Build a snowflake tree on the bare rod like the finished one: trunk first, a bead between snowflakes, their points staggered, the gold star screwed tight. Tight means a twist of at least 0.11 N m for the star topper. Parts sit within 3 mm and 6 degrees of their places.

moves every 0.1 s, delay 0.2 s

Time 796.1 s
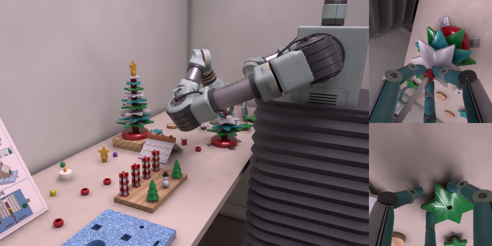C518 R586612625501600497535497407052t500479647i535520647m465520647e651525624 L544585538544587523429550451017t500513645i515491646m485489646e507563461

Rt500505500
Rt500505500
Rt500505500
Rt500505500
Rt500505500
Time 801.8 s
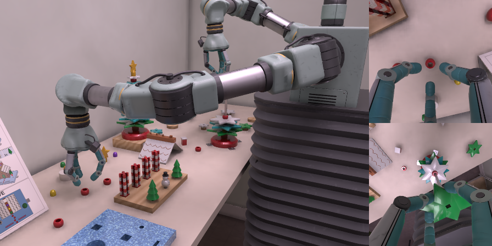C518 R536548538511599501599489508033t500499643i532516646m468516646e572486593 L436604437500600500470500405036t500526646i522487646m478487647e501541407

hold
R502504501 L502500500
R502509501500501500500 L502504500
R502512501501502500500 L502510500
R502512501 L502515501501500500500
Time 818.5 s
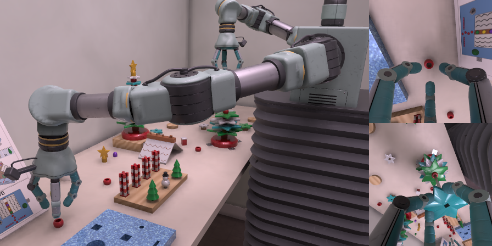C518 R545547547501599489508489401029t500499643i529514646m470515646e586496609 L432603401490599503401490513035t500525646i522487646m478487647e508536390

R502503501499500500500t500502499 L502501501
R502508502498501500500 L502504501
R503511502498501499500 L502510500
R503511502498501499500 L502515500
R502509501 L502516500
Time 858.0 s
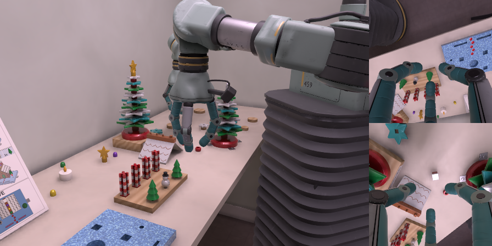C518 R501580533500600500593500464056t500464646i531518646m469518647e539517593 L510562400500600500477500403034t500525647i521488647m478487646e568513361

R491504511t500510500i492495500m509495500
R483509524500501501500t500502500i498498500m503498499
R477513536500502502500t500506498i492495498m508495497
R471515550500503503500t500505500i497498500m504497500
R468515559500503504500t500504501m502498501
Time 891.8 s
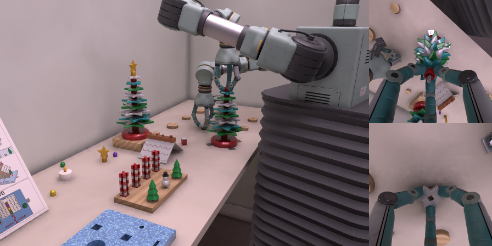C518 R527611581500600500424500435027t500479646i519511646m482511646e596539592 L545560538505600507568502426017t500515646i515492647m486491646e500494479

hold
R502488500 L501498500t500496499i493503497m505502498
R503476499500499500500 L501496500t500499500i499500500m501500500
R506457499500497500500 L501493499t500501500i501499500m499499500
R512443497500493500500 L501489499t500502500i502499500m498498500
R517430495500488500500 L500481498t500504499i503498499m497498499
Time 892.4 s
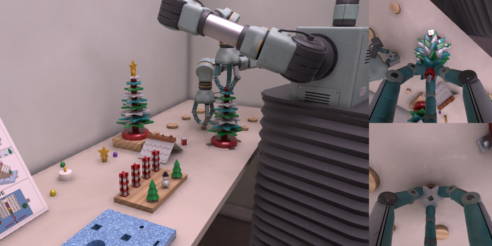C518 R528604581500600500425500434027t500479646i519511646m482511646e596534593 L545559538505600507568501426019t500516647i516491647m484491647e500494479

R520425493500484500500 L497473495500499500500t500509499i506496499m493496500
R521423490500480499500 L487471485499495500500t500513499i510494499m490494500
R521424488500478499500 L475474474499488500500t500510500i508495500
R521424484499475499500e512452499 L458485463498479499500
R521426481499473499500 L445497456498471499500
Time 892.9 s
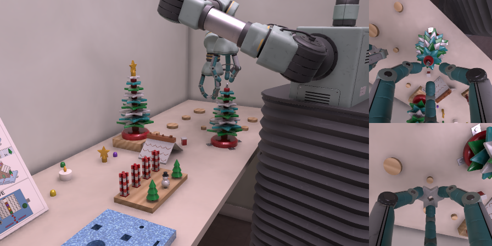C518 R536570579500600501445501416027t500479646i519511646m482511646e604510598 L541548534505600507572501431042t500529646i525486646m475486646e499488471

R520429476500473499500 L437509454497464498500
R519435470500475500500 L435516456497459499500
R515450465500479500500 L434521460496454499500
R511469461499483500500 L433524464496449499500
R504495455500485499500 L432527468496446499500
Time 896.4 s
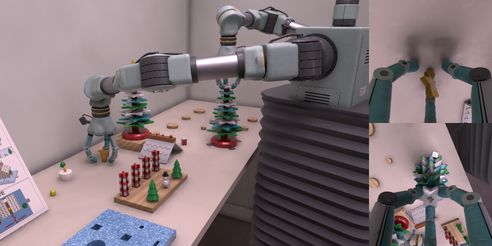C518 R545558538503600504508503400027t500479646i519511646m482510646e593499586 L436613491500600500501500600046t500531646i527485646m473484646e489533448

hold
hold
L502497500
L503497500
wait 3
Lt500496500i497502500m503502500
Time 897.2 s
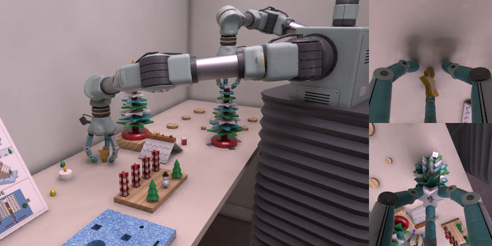C518 R545558538503600504508503400027t500479646i519511646m482510646e593499586 L436613491499600500501500600045t500531646i527485646m473484646e489533448

Li496502500m504503500
Lt500495500i496502500
Lt500495500i496502500m504502500
Lt500496500i496502500m504502500
Lt500496500i496502500m504502500
Lt500496500i496502500m504502500
Lt500496500i496502500m504502500
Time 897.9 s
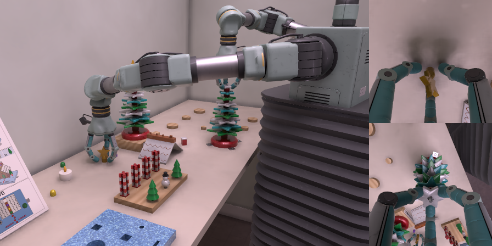C518 R545558538503600504508503400027t500479646i519511646m482510646e593499586 L436613491500600500501500600032t500523646i521488646m479488646e489533448

Lt500496500i496502500m504502500
Lt500496500i496503500m504503500
Lt500496500i496503500m504503500
Lt500495500i496503500m504503500
Lt500501500i495503500m505503500
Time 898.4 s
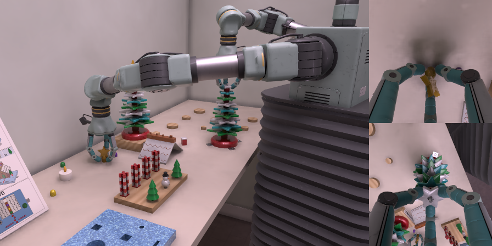C518 R545558538503600504508503400027t500479646i519511646m482510646e593499586 L436613491500600500501500600019t500517646i516491647m484491647e489533448

Lt500501500i495503500m500500499
Lt500496498i496502497m504503497
Lt500491496i493503495m508504495
Lt500490496i492504495m511505495
Lt500493498i494504497m508505497
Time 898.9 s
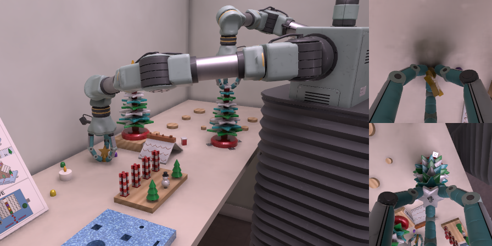C518 R545558538503600504508503400027t500479646i519511646m482510646e593499586 L436613491500600500501500600014t500516647i512493647m486493646e489533448

Rt500507497i493496497m508494496 L502496500m508505496
R502498500t500502499i498499499m503498499 L502487500m507506496
R501496500t500499500i501500500m499500500 L504474500500499500500t500494497i493504496
R502493500t500498500i502501500m498501500 L512456504500497500500
R502490500t500497500i503501500m497501500 L523442509500494500500
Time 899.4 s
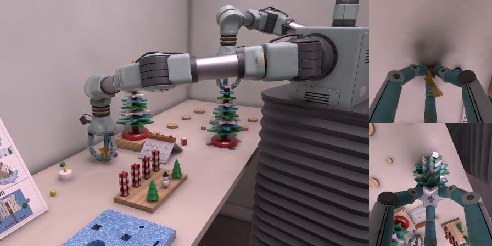C518 R545558538503600504508503400028t500478646i519511646m481511647e593498586 L436611491500600500501500600013t500514647i513493646m487492646e489531446

R503484501t500496500i503502500m496502500 L538437515500489500500
R504479505t500495500i504503500m495503500 L550439519500485500500t500493497m508506496
R508477516500502500500 L559445522500482500500t500492496i491505496m509506495
R513479529500505500500 L563450525500480499500t500491496i490505495m511507494
R521488547500509501500t500499500 L566455527500478499500
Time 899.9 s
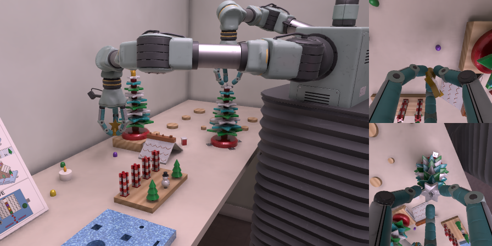C518 R546551540503600504508504400039t500472646i524514646m476513647e596493587 L451585498499600500485499599013t500514647i512493646m487493646e489516437

R527497561500512501500 L568458528500476499500
R530505569500515501500 L570461529500474499500
R530509571499518501500 L572463529500473499500
R530512570499520501500 L572466529500473499500
R530514570500521501500 L572469529500474499500
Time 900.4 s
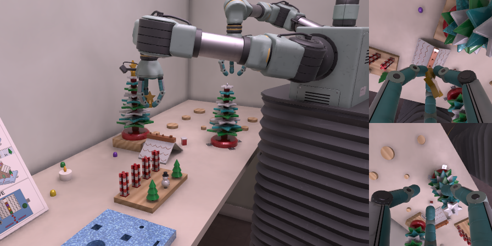C518 R555548565502600503490503401042t500471646i525515646m475514647e616494602 L481565511499600500450499586013t500514646i512493646m487492646e490508441

R530515569500521501500 L573472529500475499500
R530515570500521502500 L574474530500477499500
R531515570500519501500 L575477530500479499500
R530515569500517501500 L575482530500482499500
R528513564500513501500 L572488528500485499500
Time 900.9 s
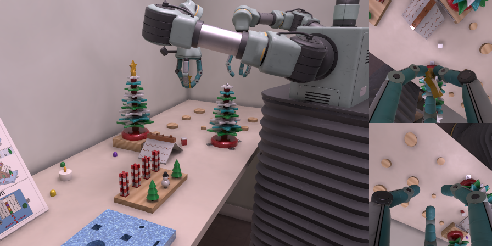C518 R568556598500600500457501410042t500471646i525515646m475514647e639501612 L514552525499600500420499560012t500514646i512493646m487492646e493502462

R524512556500510501500 L564494525500488499500
R518508541501506500500 L548499518500492499500
R511505525 L531501511
R505501511 L514501504
hold
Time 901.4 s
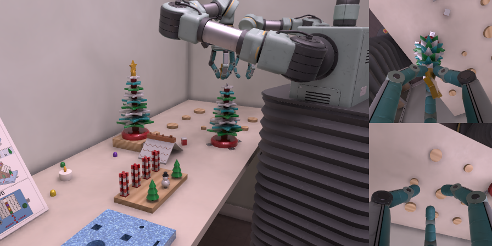C518 R579562625500600500442499419042t500471646i525515646m475514647e649506614 L544548538499600499410500543012t500514646i512493646m487493646e500501485

Li491506495m510508494
hold
L501499499
hold
R500498498 Lt500494497i495503497m507505496
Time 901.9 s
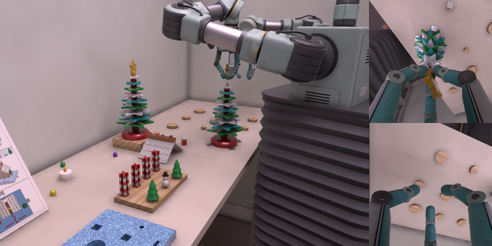C518 R580562627500600500442500419042t500471646i525515646m475514647e649506614 L546549539500600500409500542012t500514646i512494646m487493646e501501487

R499498497 L499500498
R498497496 L499500497
L499500497
hold
hold
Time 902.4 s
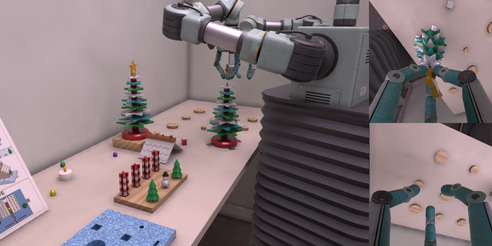C518 R579562627500600500442500419042t500471646i525515646m475514647e649506614 L546549539500600500409500542013t500514646i512493646m487493646e501501486

L500500498502500502500
L500501497505500504500
L500501497506500505500
L500501497506501505500
L500501497506501505500
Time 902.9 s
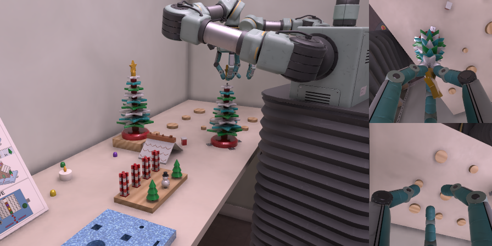C518 R579562627500600500442500419042t500471646i525515646m475514647e649506614 L545550539497600503410496542013t500514646i512493646m487493646e500501486

L500502497505500505500
L500503497503500504500
L500504498
L501505498
L501505498
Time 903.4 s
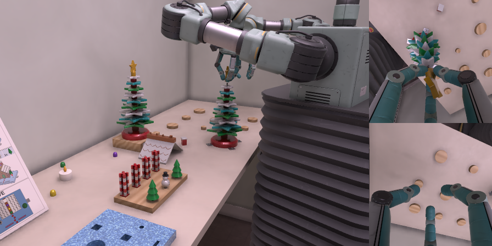C518 R579562627500600500442500419042t500471646i525515646m475514647e649506614 L545551538489599510411486542013t500514646i512493646m487493646e500501485

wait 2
L500499499
hold
Li495503498
hold
L500501498
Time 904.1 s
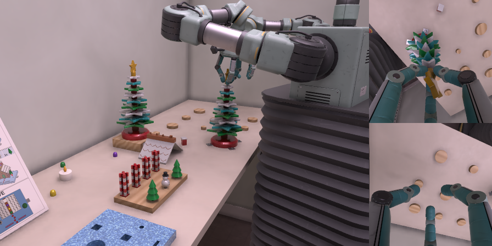C518 R579562627500600500442500419042t500471646i525515646m475514647e649506614 L545553538489599510411486543013t500514646i512493646m487493646e500502485

L500502498501503500500
L499502498501522500500t499493496m508506496
L499500499500543500500
L498500499500557500500t499492496i493504496m509506495
L498500499500561500500t499491496i492506496m511506495
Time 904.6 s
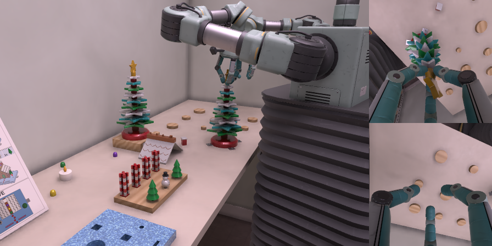C518 R579562627500600500442500419042t500471646i525515646m475514647e649506614 L545554538491599513419485556013t500514646i512493646m486493646e499502483

L498500500500561500500t499491496
L498500500500561500500t499491496m512505494
L499500501500562500500t499491496
L499500501500558500500t499492496i493507496
L499500501500539500500
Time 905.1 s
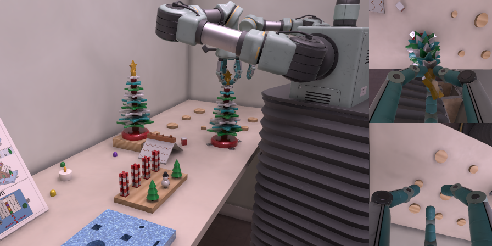C518 R579562627500600500442500419042t500471646i525515646m475514647e649506614 L545554539505599514502486599012t500514646i511493646m486494646e497502477

L500500500500518500500
hold
hold
hold
L500499499t499496498i497503498m506503497
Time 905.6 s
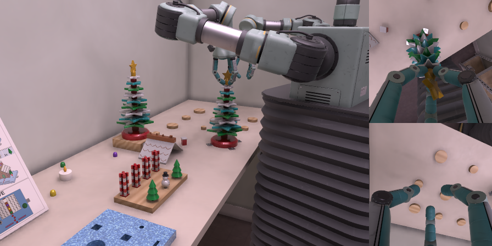C518 R579562627500600500442500419042t500471646i525515646m475514647e649506614 L545554539511599510545486588012t500513646i511493646m486493646e497501477

L500498499499500501500t500499500i499500500m501500500
L500496496495500506500t500501500i501499500m499499500
L499493493490499511500t500503500i503499500m498499500
L498491489491499510500t500503499i504498499m497498499
L496490486t500506499i508496500m494496500
L493490483t500514498i514492500m487492500
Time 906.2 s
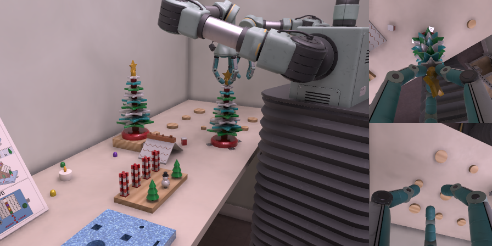C518 R579562627500600500442500419042t500471646i525515646m475514647e649506614 L544552537501600501545499589021t500521648i514491646m484492646e500494481

L492491481t500522497i520489501m482488500
L492493482t500528496i524487501m478486500
L493495484t500534495i525486500m476485500
L493497486t500527499i525486500m475485500
L495498485t500517502i525486500m475486500
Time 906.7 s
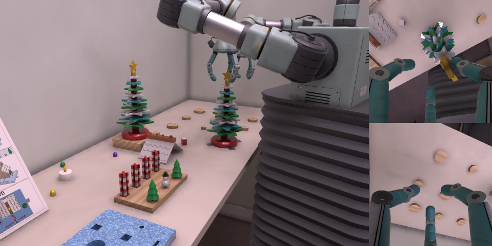C518 R579562626500600500442500418042t500471646i525515646m475514647e649506614 L541549530500600500545500589084t500556644i540477647m459477647e499492474

L501499479t500515503i523487499m478487499
L506499472t500511502i515491499
L502499469t500506501
L493499472t500502500
L482499480
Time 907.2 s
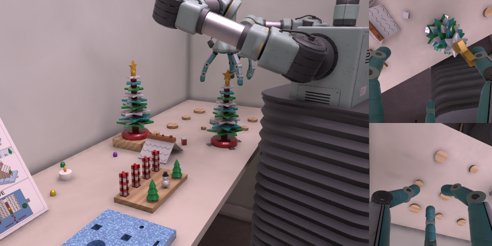C518 R579562627500600500442500419042t500471646i525515646m475514647e649506614 L541549520500600500545500589142t500584646i571459646m430459646e496492466

L475499491t500498501
L475499506t500497501
R500499499 L481499518t500497501
L494499525
L507499526
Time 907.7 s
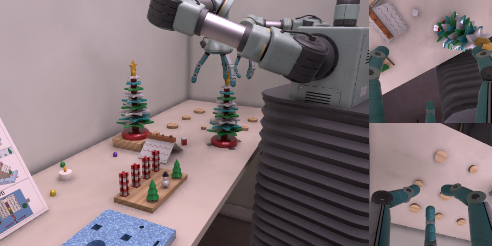C518 R579562626500600500442500419042t500471646i525515646m475514647e649506614 L532549518501600500545500589142t500581647i571459646m429459646e494493459

L520499518
L527499506
L526498491t500503499
L520498480
L507499473
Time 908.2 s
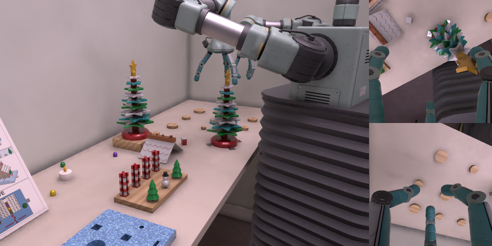C518 R579562627500600500442500418042t500471646i525515646m475514647e649506614 L539549525500600500545500589142t500581647i571459646m429459646e497492468

L494499472t500501500
L481499480
L475499491t500498501
L475499506
L481499517t500496501
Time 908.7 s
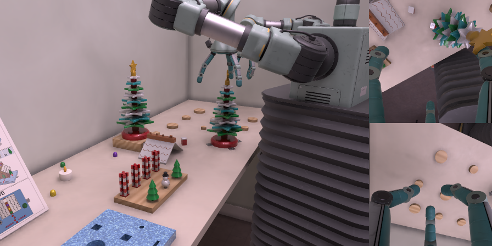C518 R579562627500600500442500419042t500471646i525515646m475514647e649506614 L536549515500600500545500589142t500585645i571459646m429459646e494493459

L493499525t500498501
L507499526
L520499518
L527499506t500503499
L527499491
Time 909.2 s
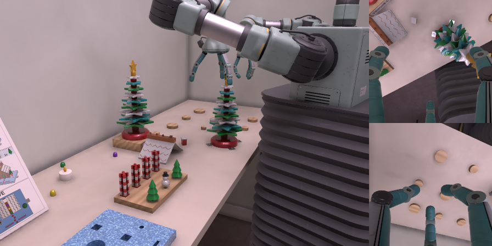C518 R579562627500600500442500418042t500471646i525515646m475514647e649506614 L534549525500600499545500589142t500579648i571459646m429459646e496493466

L520499480t500504498
L507499473
L494499472
L481499480
L475499491t500498501
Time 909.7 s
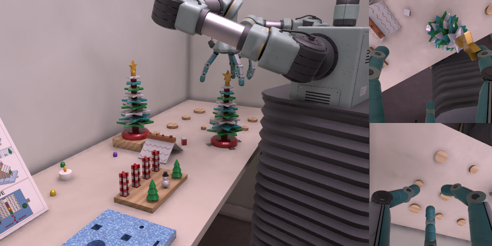C518 R579562627500600500442500419042t500471646i525515646m475514647e649506614 L540549518500600500545500589142t500585645i571459646m429459646e495493464

L475499506t500497501
L481499517t500497501
L493499525t500498501
L507499526
L520499518t500501500
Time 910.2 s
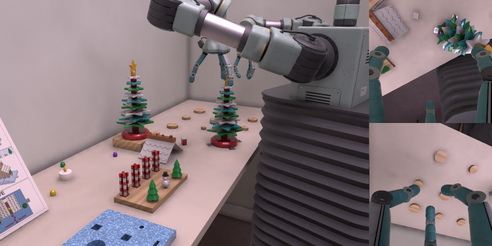C518 R579562627500600500442500419042t500471646i525515646m475514647e649506614 L531549520501600500545500589142t500580647i571459646m429459646e495494461

L527498506t500503499
L526498491
L520499480t500504498
L507499473
L494499473
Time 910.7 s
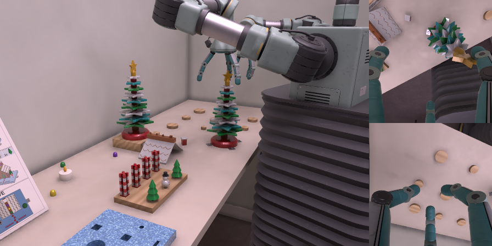C518 R579562627500600500442500419042t500471646i525515646m475514647e649506614 L541549523500600500545500589142t500583646i571459646m429459646e496493468

L481499480
L475499491t500498501
L475499505t500497502
L479499516t500496502
L481499515
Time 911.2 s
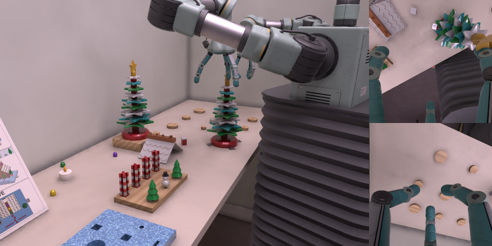C518 R579562627500600500442500419042t500471646i525515646m475514647e649506614 L534549516501600500546500589142t500583646i571459646m429459646e494494458

L484499511
L492499518
L502501531
L518505541
L532509541t500501499
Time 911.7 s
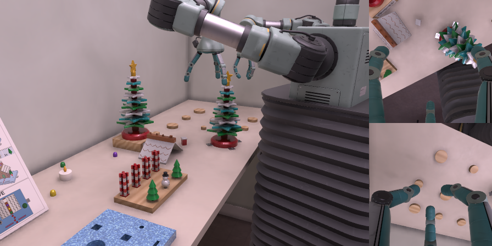C518 R579562627500600500442500419042t500471646i525515646m475514647e649506614 L528549525501600500545500589142t500581647i571459646m429459646e495494463

L545511530
L548509517t500501500
L535505505
hold
hold
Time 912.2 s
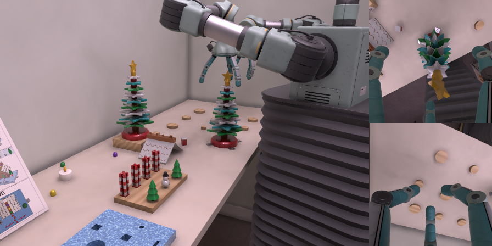C518 R579562627500600500442500419042t500471646i525515646m475514647e649506614 L545553539500600499545501589142t500582647i571459646m429459646e501495484

hold
hold
hold
L501499498
L501499498500494500500t500491500i492505500m508505500
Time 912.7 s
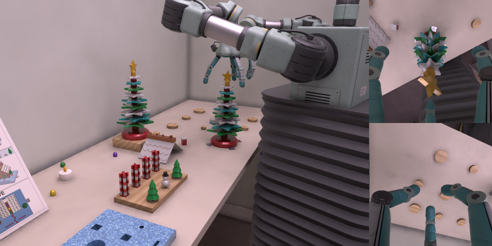C518 R579562627500600500442500419042t500471646i525515646m475514647e649506614 L545553539500600500545500589142t500582647i571459646m429459646e501496484

L500499498500482500500t500488500i489506500m511507500
L500499499500473500500t500489500i490506500m511506500
L500499499500468500500t500492500i491506500m510506500
L500499499500467501500t500494500i490506500m511506500
L500499498500467501500t500495499i490506500m511506500
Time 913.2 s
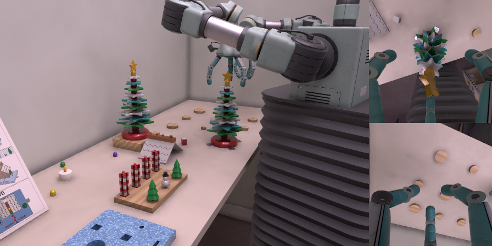C518 R579562627500600500442500419042t500471646i525515646m475514647e649506614 L545554539500600500517500598120t500569647i559466647m442467647e501497484

L501499498501468500500t500494499i490505500m511506500e498510502
L501499498501468500500t500493500i490506500m511506500
L500499498500468500500t500492500i490506500m511506500
L500498498500467500500t500491500i490506500m510506500
L500499499500467500500t500491500i490506500m510506500
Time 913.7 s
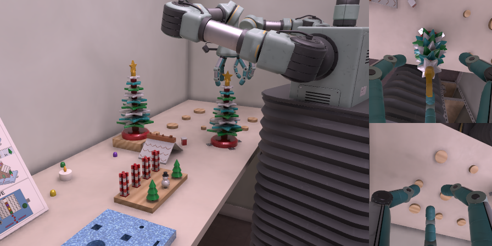C518 R579562627500600500442500419042t500471646i525515646m475514647e649506614 L545554539500600500465500594088t500559647i543475647m459476647e500500485

L500499499500467500500t500491500i489506500m510506500
L500499499500474500500t500491500i489506500m510506500
L500499498500485500500t500488500i489506500m510506500
L501499498t500488500i489506500m510506500
Lt500488500i489506500m510506500
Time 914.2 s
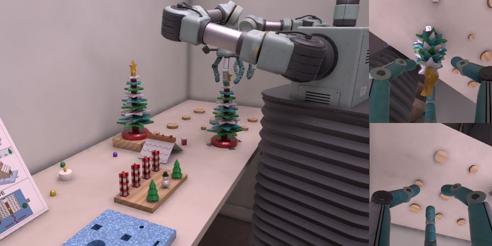C518 R579562627500600500442500419042t500471646i525515646m475514647e649506614 L545553539500600500428500569055t500544647i528484647m473484647e500502486

Lt500488500i489507500m511506500
Lt500488500i489506500m510506500
Lt500488500i494503500m505503500
Lt500488500i496502500m504502500
L500499499501512500500t500493500i497502499m503501499
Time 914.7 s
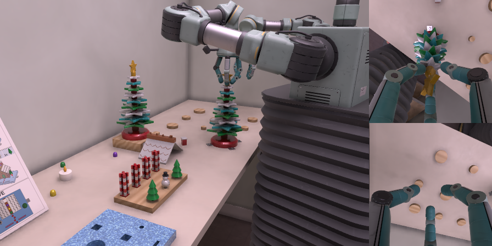C518 R579562627500600500442500419042t500471646i525515646m475514647e649506614 L546554539500600499427500568022t500524647i515491648m486492647e500502486

L500499499500533500500t500499498i491505495m508504496
L500499498500551500500t500495495i484510490m516509491
L500499499500559500500t500489493i477514485m523512485
L499498499501561500500t500489494i477514485
L499497500501561500500
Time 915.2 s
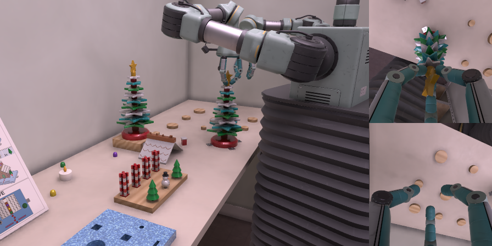C518 R579562627500600500442500419042t500471646i525515646m475514647e649506614 L546554538500600499473501596013t500516644i513493647m488496646e501499485

L499497501501561500500
L500497501500561500500m522508486e502494500
L500497501500561499500t500492496
L500497501500561499500
L501497501501552499500
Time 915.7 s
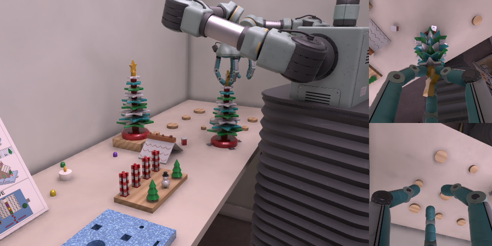C518 R579562627500600500442500419042t500471646i525515646m475514647e649506614 L545554538500600499566501575012t500516643i512492646m488497646e502495484

L501497501501537500500i480515486m524505486
L501497500501520500500m526502486
L501497500500509500500i483517486
Li483518486m527500486
Lm528499486
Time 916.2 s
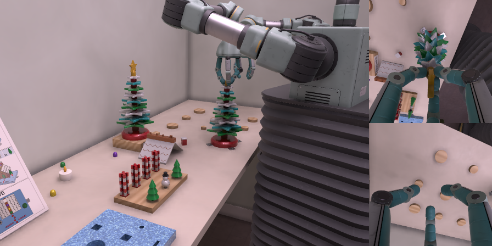C518 R579562627500600500442500419042t500471646i525515646m475514647e649506614 L545554538500600500595500531013t500515643i509491646m485501646e502493483

Li483519486m528498486
hold
Li484519486m528497486
Lm529497485
L501497500501505500500i483520485
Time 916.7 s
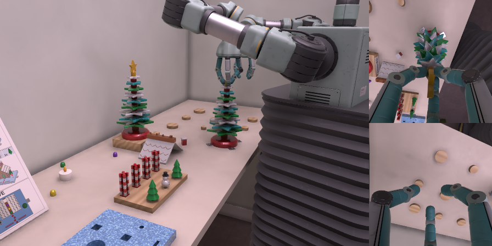C518 R579562627500600500442500419042t500471646i525515646m475514647e649506614 L545554538500600499595501530013t500515643i510491646m486500646e502493483

L501497500500513500500m529497485
L501496500500518500500i483520485m529496485
L501496501500519500500
L501496500500514500500t499493497i483521485
L501496500501508500500t499493497m530495485
